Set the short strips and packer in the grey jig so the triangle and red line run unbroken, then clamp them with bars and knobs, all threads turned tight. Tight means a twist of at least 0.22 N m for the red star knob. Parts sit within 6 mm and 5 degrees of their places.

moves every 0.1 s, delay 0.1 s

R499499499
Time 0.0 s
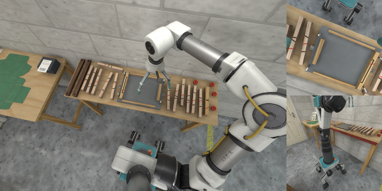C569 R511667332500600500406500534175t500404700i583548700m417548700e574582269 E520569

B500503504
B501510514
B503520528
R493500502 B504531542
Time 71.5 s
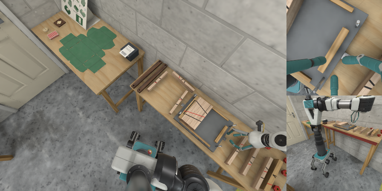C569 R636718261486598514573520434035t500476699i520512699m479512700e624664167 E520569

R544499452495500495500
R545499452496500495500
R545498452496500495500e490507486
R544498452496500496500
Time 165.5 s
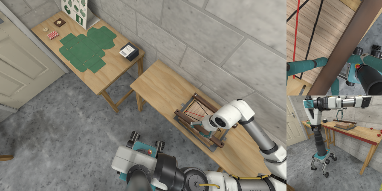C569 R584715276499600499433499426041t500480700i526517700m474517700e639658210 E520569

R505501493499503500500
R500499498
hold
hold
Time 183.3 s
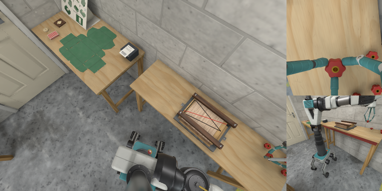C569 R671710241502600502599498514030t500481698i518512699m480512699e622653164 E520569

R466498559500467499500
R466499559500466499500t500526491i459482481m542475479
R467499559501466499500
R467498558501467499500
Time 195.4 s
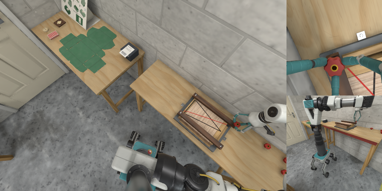C569 R647720284500600500401500515029t500479698i519511698m483512699e637659196 E520569

R499498500500571500500
R498498499500567500500
R498497499500547500500
R498497499500524500500
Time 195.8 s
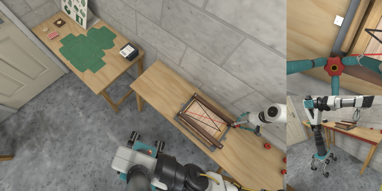C569 R647720284500600500454500589029t500479698i519511698m483512699e637659196 E520569

hold
hold
Rt500542482m548463468
hold
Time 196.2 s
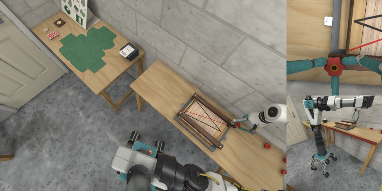C569 R647720284500600500465500594029t500479698i519511698m483512699e637659196 E520569

hold
hold
R498496499
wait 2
Rt500522493i473484489m526480488
R498496499500499500500t500501500i500500501m500500501
R498496499500498500500t500499500i501500500m499500500
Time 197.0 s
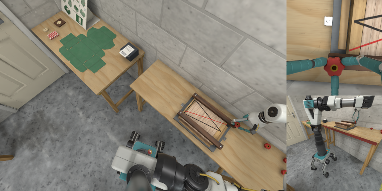C569 R647719284500600500465500594030t500479698i519512699m482512699e637659196 E520569

R498497499500496500500t500499500i501501500m499500500
R499498500500490500500t500499499i501500499m500500499
R499498500500481499500t500498499i502501499m499501499
R499498500500463499500t500497499i503501499m498501499
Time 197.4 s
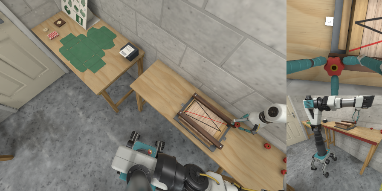C569 R647719284500600500460500592036t500476698i521513699m479513700e637659196 E520569

R498499499500446500500t500498500i502501500
R498499499500435500500t500499501m497501501
R499499499500431500500t500498502i501500501
R499498500500430500500i501500501m498500500
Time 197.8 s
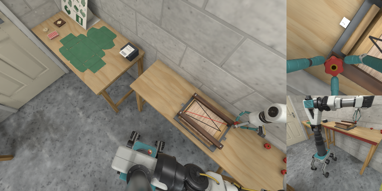C569 R647719284500600500417500556041t500473698i523515698m477514699e637659196 E520569

R499498500500429500500t500498501i501500501m499500500
R498499500500429499500t500499500i501500500m499500500
R499499499500429499500
R498498499500429499500
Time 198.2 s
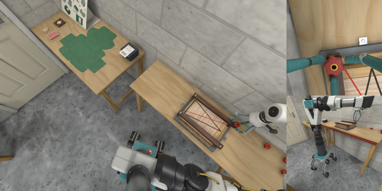C569 R647719284500600500403500474045t500471700i525515699m475515699e637659196 E520569

R499498499500430500500
R498498500500430500500
R499499500500430500500
R498499500500429500500
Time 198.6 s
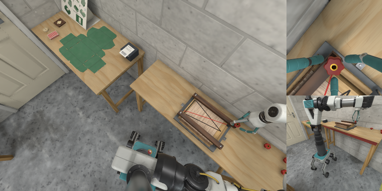C569 R647719284500600500466500406045t500471699i525515699m475515699e637659197 E520569

R499499499500429500500
R499498499500429500500
R499498499500430500500
R498498500500430500500
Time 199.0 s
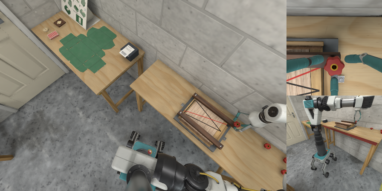C569 R647719284500600500549500413045t500471699i525515699m475515699e637659196 E520569

R498498500500429500500
R498498500500429500500
R499499499500429500500
R499499499500430500500
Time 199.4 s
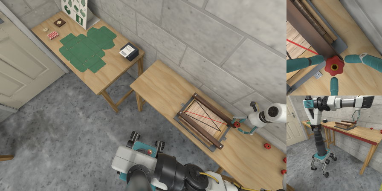C569 R647719284500600500595500470045t500471699i525515699m475515699e637660197 E520569

R499499500500430500500
R499498500500430500500
R498498500500433500500
R498498499500453500500
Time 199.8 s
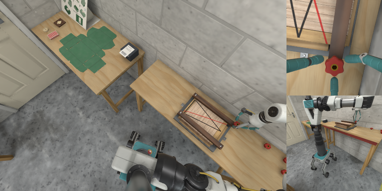C569 R647719284500600500585500552045t500471699i525515699m475515699e637660197 E520569

R498498499500476500500
hold
hold
R499499500
